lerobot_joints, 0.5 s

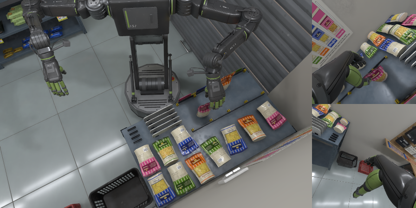R joints 78 93 -63 121 87 -68 19, 401 -379 245, -1 1 -100, 98 19 -1, 96, tips 15 -12 123, 21 106 124, 4 106 125, -13 107 122, -28 104 102. L joints 93 70 -91 116 59 -73 65, 493 322 178, 0 0 -100, -97 -24 0, 46, tips 15 -16 124, 21 -77 125, 4 -77 125, -13 -77 122, -27 -79 110. Torso joints 464. Base. Camera 915 100 1170, -39 -4 -92, 1 100 -4
{"right_j1.pos": 78.2, "right_j2.pos": 92.7, "right_j3.pos": -62.6, "right_j4.pos": 120.8, "right_j5.pos": 87.5, "right_j6.pos": -68.2, "right_j7.pos": 19.1, "right_grip.pos": 100, "right_thumb_x.pos": 15.0, "right_thumb_y.pos": -12.1, "right_thumb_z.pos": 123.1, "right_index_x.pos": 21.1, "right_index_y.pos": 105.7, "right_index_z.pos": 124.2, "right_middle_x.pos": 4.0, "right_middle_y.pos": 106.4, "right_middle_z.pos": 125.3, "right_ring_x.pos": -12.5, "right_ring_y.pos": 106.8, "right_ring_z.pos": 121.6, "right_little_x.pos": -28.2, "right_little_y.pos": 104.4, "right_little_z.pos": 102.2, "left_j1.pos": 92.6, "left_j2.pos": 69.6, "left_j3.pos": -90.9, "left_j4.pos": 115.7, "left_j5.pos": 58.5, "left_j6.pos": -73.1, "left_j7.pos": 64.8, "left_grip.pos": 48, "left_thumb_x.pos": 14.9, "left_thumb_y.pos": -16.4, "left_thumb_z.pos": 124.2, "left_index_x.pos": 20.8, "left_index_y.pos": -77.2, "left_index_z.pos": 125.5, "left_middle_x.pos": 4.1, "left_middle_y.pos": -77.3, "left_middle_z.pos": 125.4, "left_ring_x.pos": -12.6, "left_ring_y.pos": -77.0, "left_ring_z.pos": 121.9, "left_little_x.pos": -27.2, "left_little_y.pos": -79.1, "left_little_z.pos": 109.7, "t1.pos": 464.0, "forward.pos": 0.0, "left.pos": 0.0, "turn_left.pos": 0.0}

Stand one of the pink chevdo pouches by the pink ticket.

{"right_j1.pos": 78.2, "right_j2.pos": 92.7, "right_j3.pos": -62.5, "right_j4.pos": 120.8, "right_j5.pos": 87.5, "right_j6.pos": -68.2, "right_j7.pos": 19.1, "right_grip.pos": 100, "right_thumb_x.pos": 14.9, "right_thumb_y.pos": -12.0, "right_thumb_z.pos": 123.1, "right_index_x.pos": 21.1, "right_index_y.pos": 105.6, "right_index_z.pos": 124.3, "right_middle_x.pos": 3.9, "right_middle_y.pos": 106.3, "right_middle_z.pos": 125.3, "right_ring_x.pos": -12.6, "right_ring_y.pos": 106.7, "right_ring_z.pos": 121.6, "right_little_x.pos": -28.2, "right_little_y.pos": 104.3, "right_little_z.pos": 102.2, "left_j1.pos": 91.3, "left_j2.pos": 70.3, "left_j3.pos": -94.8, "left_j4.pos": 115.8, "left_j5.pos": 55.9, "left_j6.pos": -67.8, "left_j7.pos": 64.5, "left_grip.pos": 48, "left_thumb_x.pos": 15.3, "left_thumb_y.pos": -15.9, "left_thumb_z.pos": 124.5, "left_index_x.pos": 20.8, "left_index_y.pos": -77.2, "left_index_z.pos": 125.5, "left_middle_x.pos": 4.1, "left_middle_y.pos": -77.9, "left_middle_z.pos": 125.3, "left_ring_x.pos": -12.6, "left_ring_y.pos": -77.2, "left_ring_z.pos": 121.9, "left_little_x.pos": -27.1, "left_little_y.pos": -79.3, "left_little_z.pos": 109.7, "t1.pos": 463.7, "forward.pos": 0.2, "left.pos": 0.1, "turn_left.pos": 0.0}
